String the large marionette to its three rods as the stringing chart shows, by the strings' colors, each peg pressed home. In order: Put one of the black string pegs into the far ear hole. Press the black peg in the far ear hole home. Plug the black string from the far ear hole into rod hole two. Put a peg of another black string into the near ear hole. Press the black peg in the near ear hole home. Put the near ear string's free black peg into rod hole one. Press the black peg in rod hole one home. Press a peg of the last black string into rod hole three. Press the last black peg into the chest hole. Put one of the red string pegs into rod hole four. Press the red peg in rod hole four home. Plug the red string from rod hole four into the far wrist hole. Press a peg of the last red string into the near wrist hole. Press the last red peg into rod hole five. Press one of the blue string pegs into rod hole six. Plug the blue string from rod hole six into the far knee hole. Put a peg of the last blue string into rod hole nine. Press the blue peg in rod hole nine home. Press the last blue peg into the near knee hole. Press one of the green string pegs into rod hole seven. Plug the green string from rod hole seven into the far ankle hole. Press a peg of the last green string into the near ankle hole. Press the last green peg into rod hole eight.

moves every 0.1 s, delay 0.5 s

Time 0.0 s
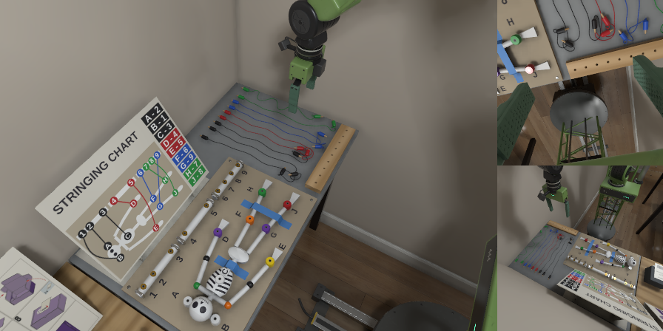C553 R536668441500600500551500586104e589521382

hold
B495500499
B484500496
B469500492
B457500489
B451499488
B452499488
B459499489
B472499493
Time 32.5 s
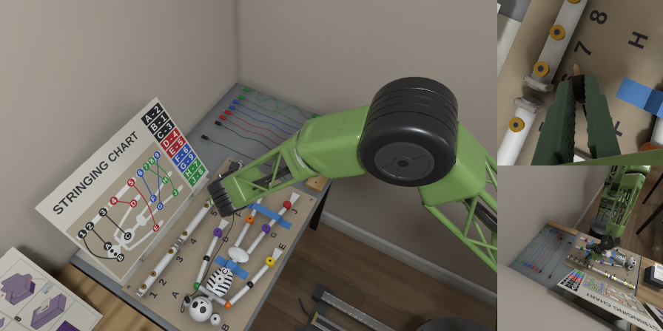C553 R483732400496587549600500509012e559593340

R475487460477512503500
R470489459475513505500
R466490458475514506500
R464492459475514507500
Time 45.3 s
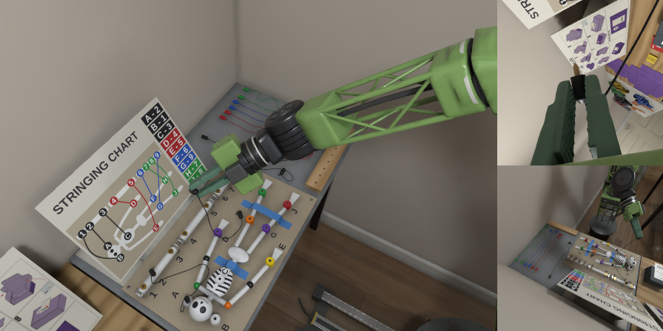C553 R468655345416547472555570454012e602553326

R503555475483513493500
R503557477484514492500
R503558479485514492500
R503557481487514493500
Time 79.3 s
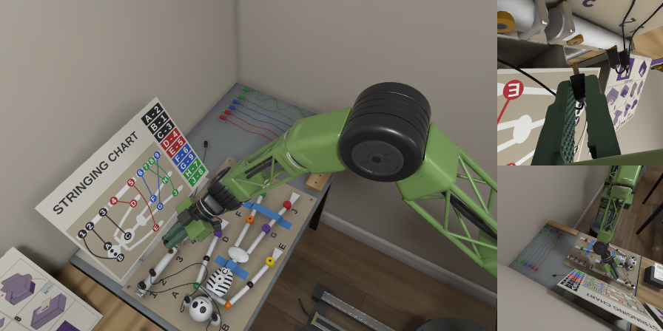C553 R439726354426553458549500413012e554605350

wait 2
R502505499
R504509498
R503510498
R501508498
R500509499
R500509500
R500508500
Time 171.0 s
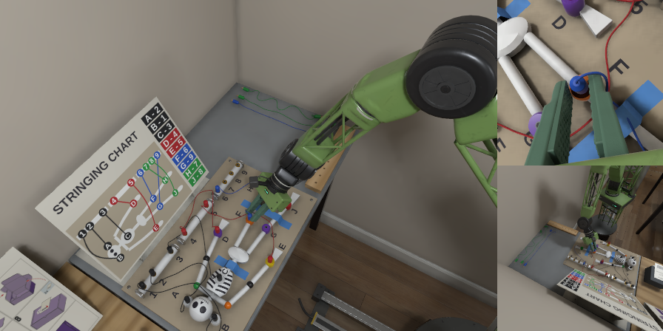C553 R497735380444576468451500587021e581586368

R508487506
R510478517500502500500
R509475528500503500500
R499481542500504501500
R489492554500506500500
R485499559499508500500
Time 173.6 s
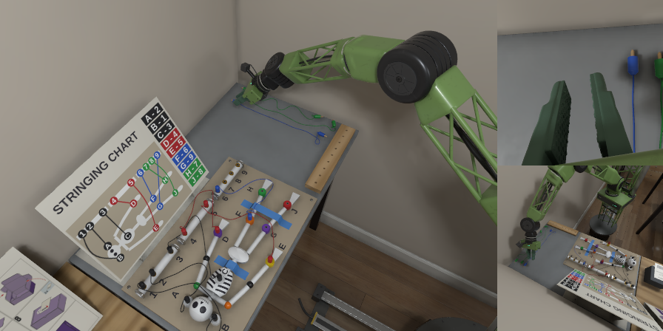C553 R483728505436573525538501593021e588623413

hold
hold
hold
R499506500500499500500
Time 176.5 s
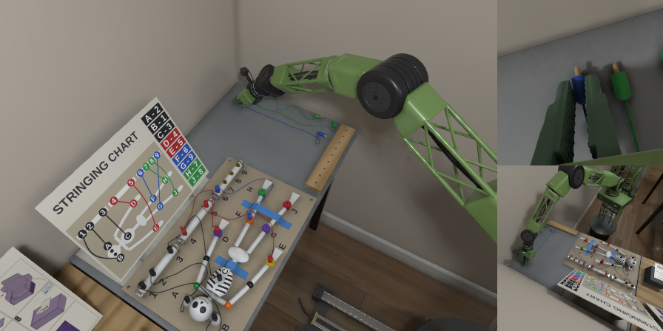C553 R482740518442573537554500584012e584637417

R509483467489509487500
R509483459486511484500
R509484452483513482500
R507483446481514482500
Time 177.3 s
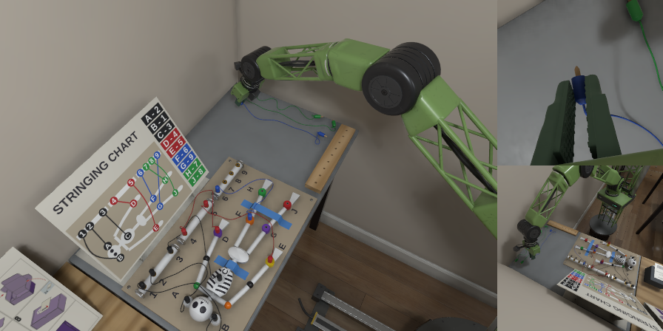C553 R489725493479595522573500569012e579621403

R496498441475514488500
R496503443473514489500
R496505443473514491500
R496511448474514493500
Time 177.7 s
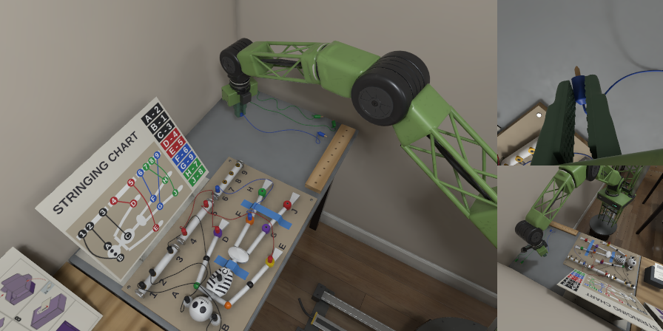C553 R490719468504600494586500551012e571625398

R497513454475513494500
R497516467480510496500
R497516480486507498500
R498511491492504500500
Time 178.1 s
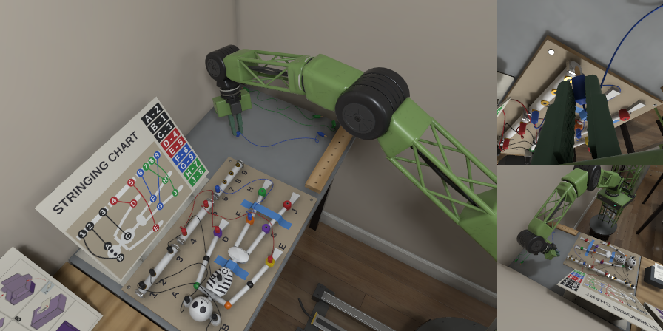C553 R489720443515589457595499532012e566636398

R499506498
hold
hold
hold
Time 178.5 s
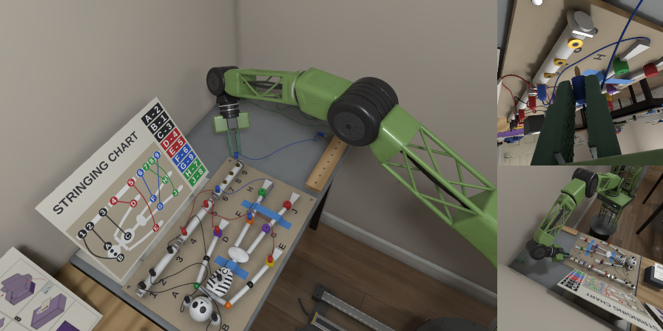C553 R488726428513573432598499517012e564643401

hold
hold
hold
hold
R501501501
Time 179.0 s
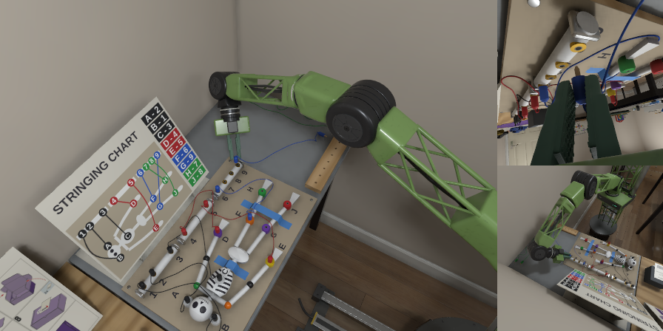C553 R488727428511571430599500516012e564645401

R503502503499500500500
R503505504
R502507503
R501508501
R501508501
R500509501
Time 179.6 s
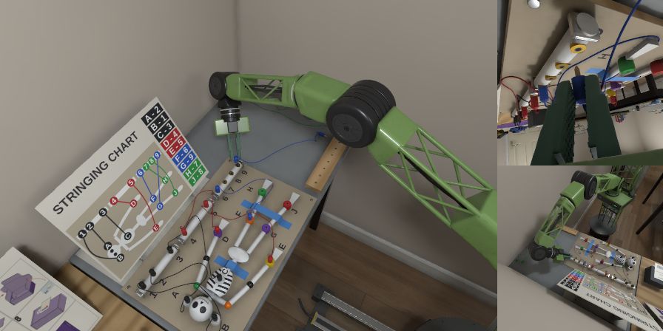C553 R489728428511570430599500516012e564645402

R500509500
R500509500
R500510500
R500511499
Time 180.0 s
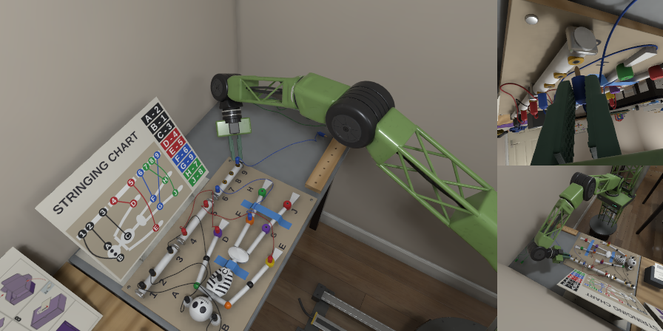C553 R489731429511570429599500516012e564647403

R500512499
R500511499
R500509499
R500505500
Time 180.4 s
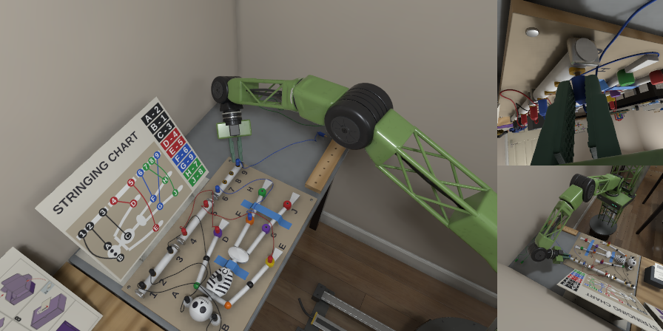C553 R489733429511569429599501516012e564649403

R500502500
hold
hold
R500500500500500500500
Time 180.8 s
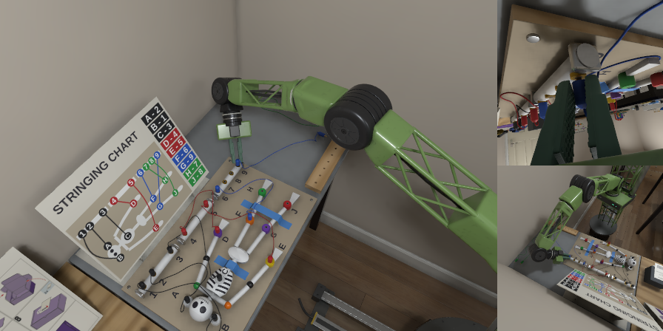C553 R489734429511569429599501516012e564650404

hold
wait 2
R500500500500500500510
R500500500500500500509
hold
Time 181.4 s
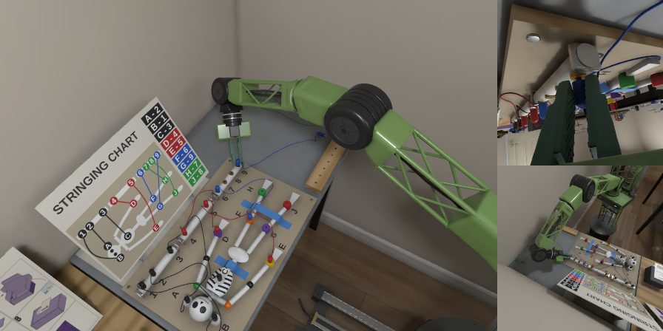C553 R489734429511570429599501516012e564649403

hold
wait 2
R499497504
R499492509502500500500
R499482516508499501500
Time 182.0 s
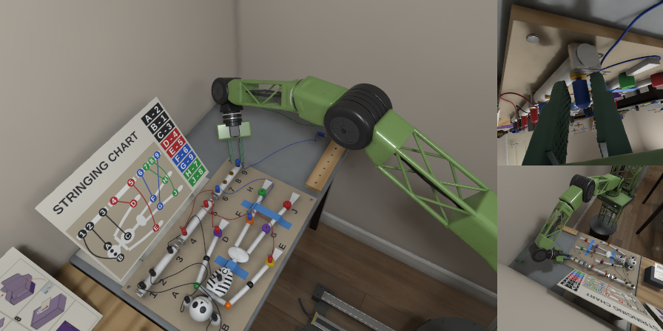C553 R489734429511570429599501516021e564649403

R499474521513498502500
R501475517518498503500
R502485511520498504500
R503488504520498504500
R502494503519498503500
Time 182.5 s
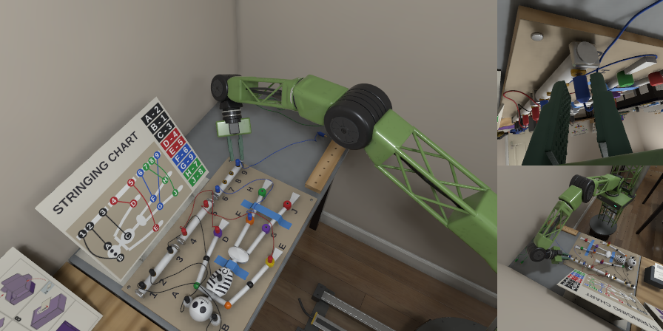C553 R489730433511573433599500517021e564648404

R502495500519498503500
R502495498518498504500
R502496495518498504500
R500500493517498504500
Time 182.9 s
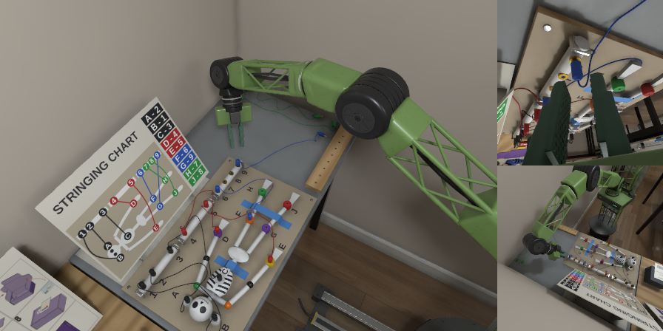C553 R490722439509589456598500520021e568629396

R499505488514498503500
R499510484510499502500
R499512488507499502500
R500509495505499501500
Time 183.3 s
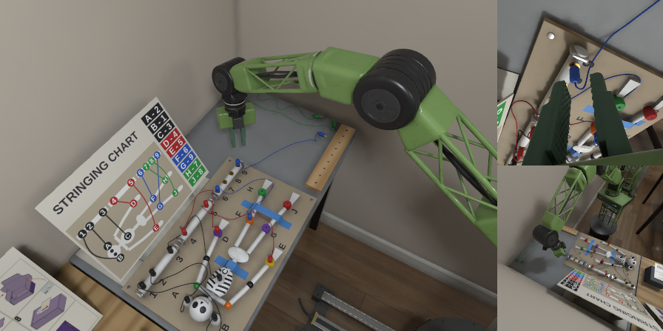C553 R490720438504598481597500523021e571611385

R500506498
hold
hold
hold
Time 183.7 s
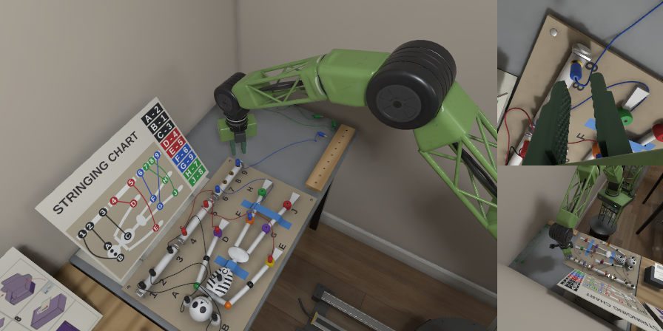C553 R490724433500600498597500525021e572603377

R500500500500500501479
hold
hold
hold
R500501500
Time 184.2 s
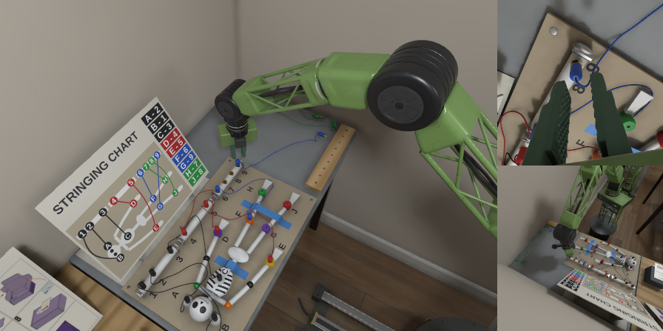C553 R490725432500600500597500525021e571602376

R500506501
R500512501
R500514500
R500511499
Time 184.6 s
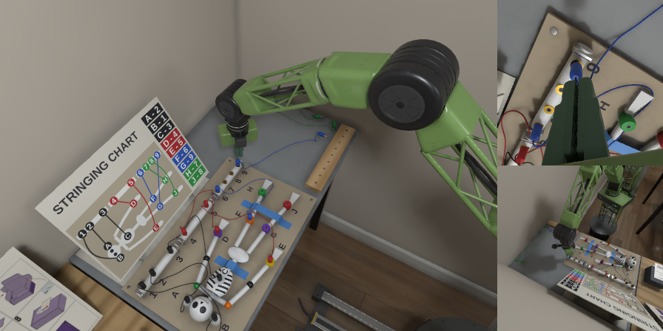C553 R490725432500600500597501525000e572602376

R500509500
R500512500
R500513500
R500513500500500499500
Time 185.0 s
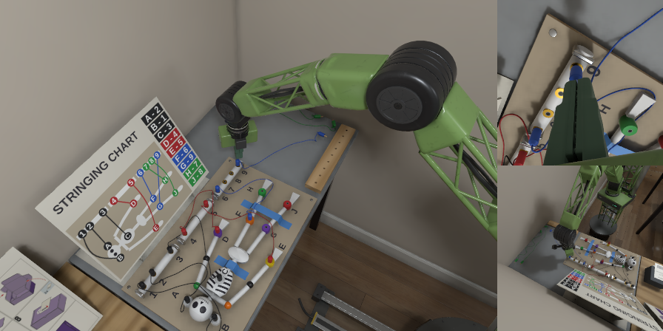C553 R490729432500600500597500525000e570604377

R501513500
R500510500
R500504500
R500499500
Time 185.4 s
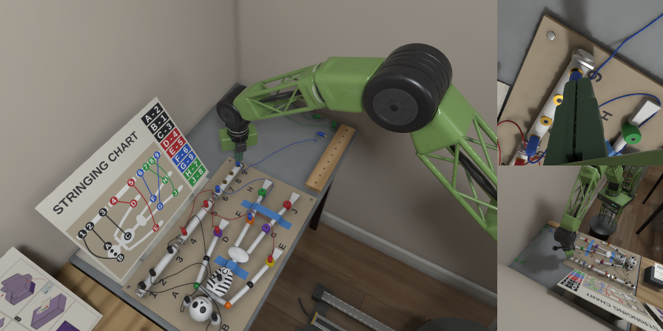C553 R490731432499600500597501525000e570605377

R501493500
R500491500
R500492499
hold
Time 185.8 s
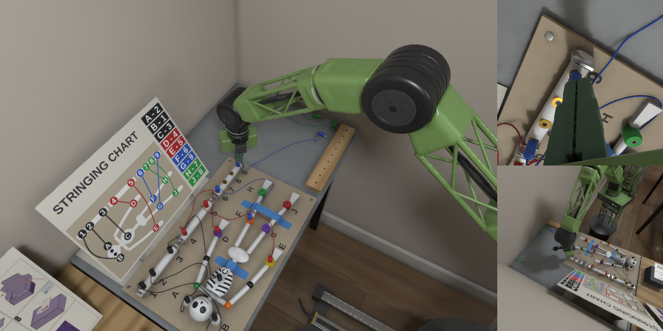C553 R490732432500600500597500525000e570605377

hold
hold
R501493501499500500521
R504486502498499500500
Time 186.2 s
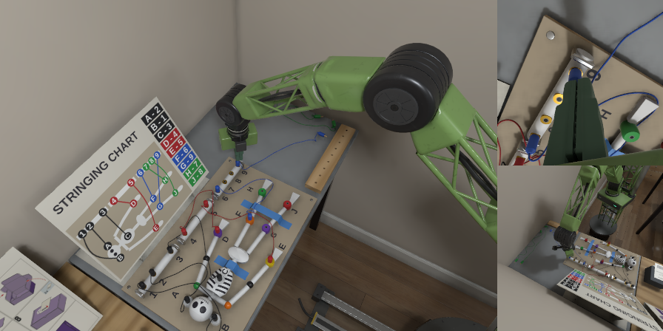C553 R490729432500600500597500525000e571604376

R517482508495495498500
R531483515491490496500
R543491522487488496500
R550498525486487495500
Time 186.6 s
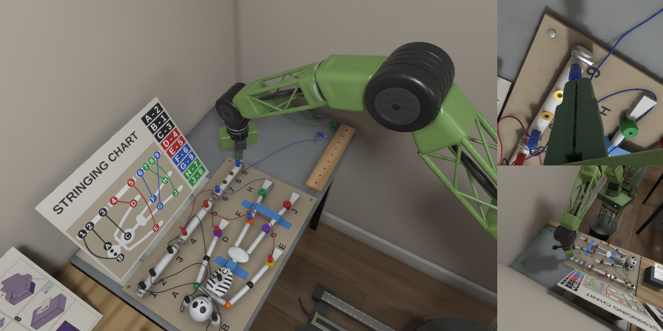C553 R490727432500600499597500525000e571603376

R554503527487486494500
R555504527487487493500
R555504528488488492500
R555505529489488492500
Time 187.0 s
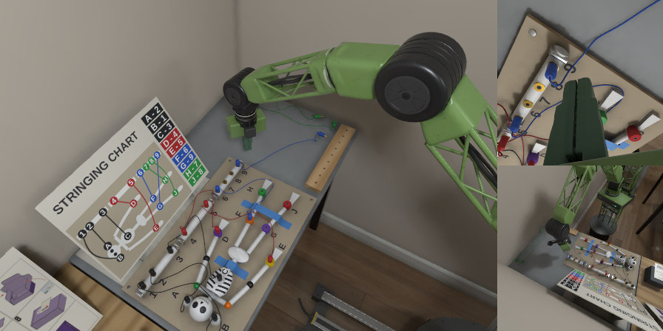C553 R502721438505599487593500537005e578601383

R556505528489487492500
R555509529489487491500
R554513529490487490500
R553517527491487489500
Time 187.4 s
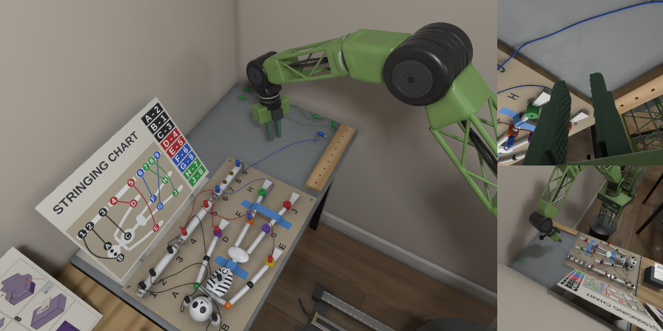C553 R526722450519594471584500555021e586606397

R546521524492488489500
R537524520493489490500
R523522513495492493500
R512516507498496496500
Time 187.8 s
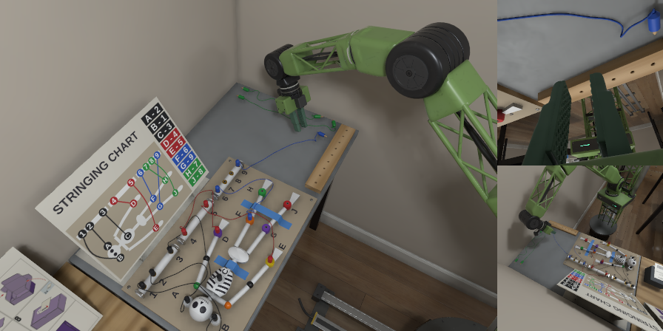C553 R550725463536585462572501570021e592615410

R504509502
hold
R500500500500499500500
hold
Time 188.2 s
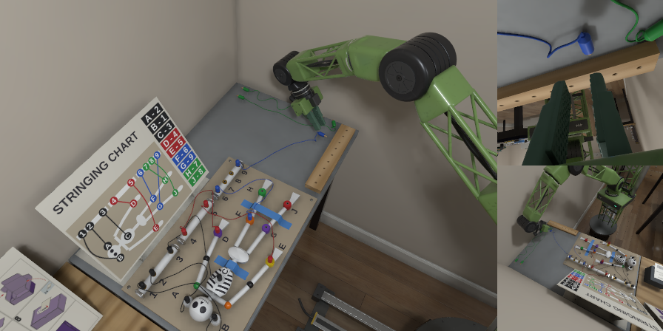C553 R566735471553575460560501580021e593626419

R500500500
R499501500
R500506500501499501500
R500512501502498502500
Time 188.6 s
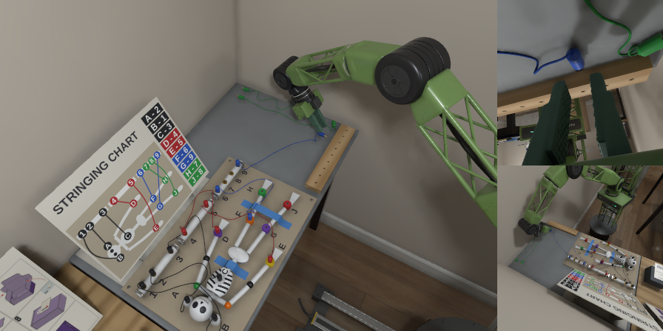C553 R568737472554574460559500581021e593628420

R500513501502498502500
R500513501
R500510500500500501500
R500507500
R500503500
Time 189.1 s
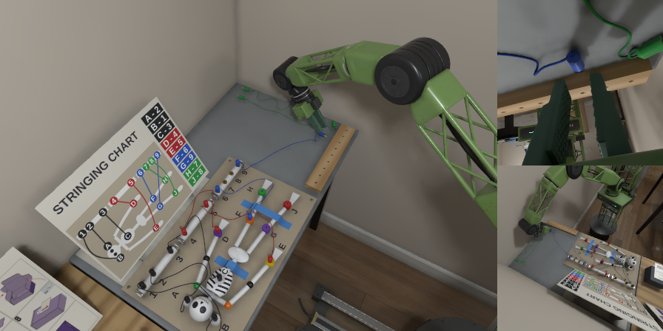C553 R568739472554575462558500582021e592628420

hold
hold
R500500500500500500479
hold
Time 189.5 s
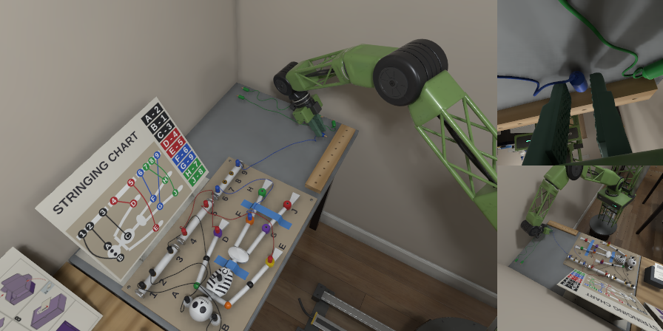C553 R568744472553576463557500582021e592630420

hold
hold
hold
hold
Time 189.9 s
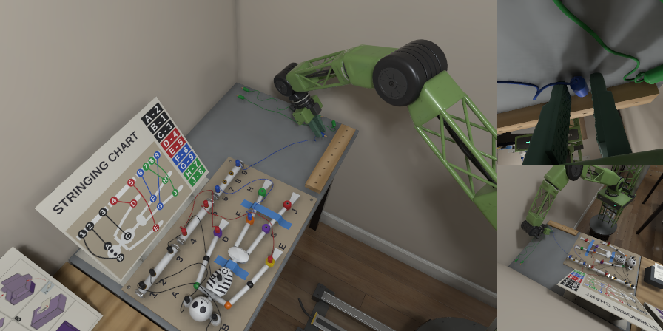C553 R568744472553576463557500582020e592630420

hold
hold
R498494499501499501500
R496486498502497503500
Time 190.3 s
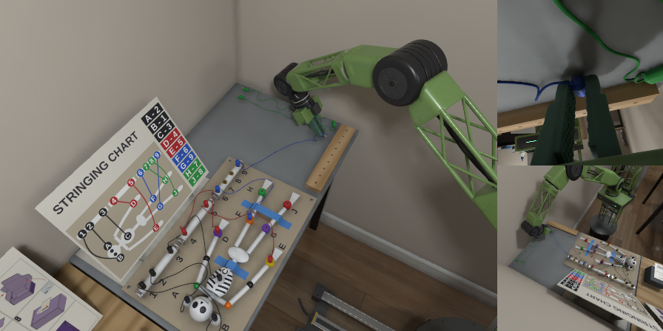C553 R568744472553576463557500582012e592630420

R489477494505493508500
R480473489508490513500
R473472483509487517500
R469475481509485519500
R466477478509485521500
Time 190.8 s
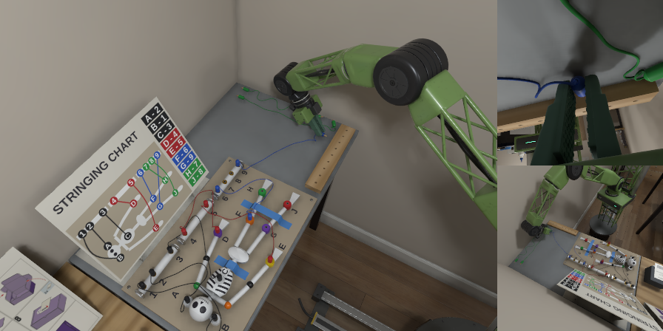C553 R567741472552578465555500583012e592627419

R464478475508484522500
R464479473506484522500
R463480469504484523500
R463481465503484523500
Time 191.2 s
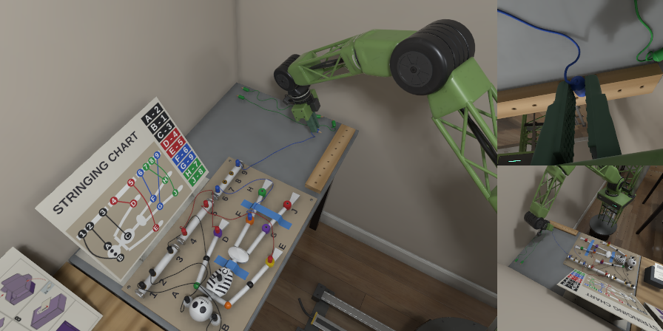C553 R556730465537592484538500592012e594605404

R464482460502485523500
R466487456500486521500
R471491454499487519500
R476496453498488517500
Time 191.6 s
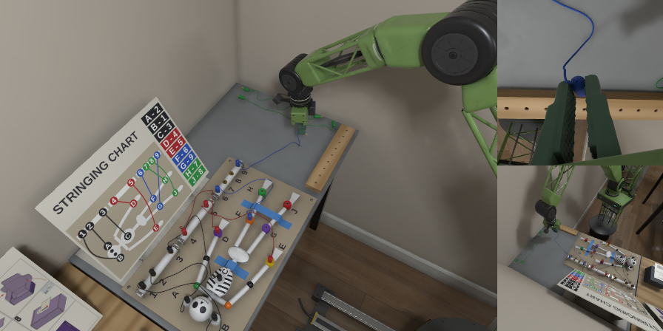C553 R540721453507600499515500599012e599586388

R480499454497489515500
R483502456497490514500
R485504456497491513500
R487505456496492512500
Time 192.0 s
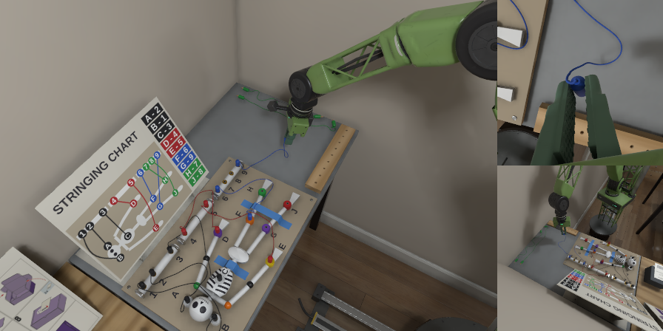C553 R526715434476597499493499600012e602575377

R488507456496492512500
R488508455496491512500
R488509451495490513500
R488511448494489513500
